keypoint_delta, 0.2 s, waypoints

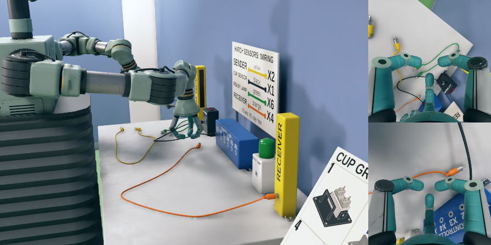R 1 473 1461, 5 100 1, 95 -5 31, 23, tips 0 -20 131, 16 9 131, -16 9 131. L -179 391 1795, 34 90 27, 27 -37 89, 34, tips 0 25 133, 21 -12 133, -21 -12 133. Base. Camera 530, -1 27 96, 100 3 0

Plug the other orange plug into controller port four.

R502523516489499496497501500t500500501i501501501m499501501 L501499499497503496500499504t500499500i500500500m500500500 B500500500
